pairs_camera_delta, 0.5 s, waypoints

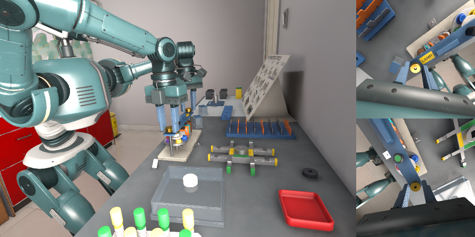R -25 24 578, 9 95 29, 85 8 -52, 33. L 39 -41 773, 8 95 29, -91 18 -37, 33. Base. Camera 290, -8 -95 -29

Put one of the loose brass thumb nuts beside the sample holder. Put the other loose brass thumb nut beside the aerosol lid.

R: position x=+0 y=+0 z=+0 grip=-33 | L: position x=+0 y=+0 z=+0 grip=-33 | base forward=+0 left=+0 turn_left=+0.0
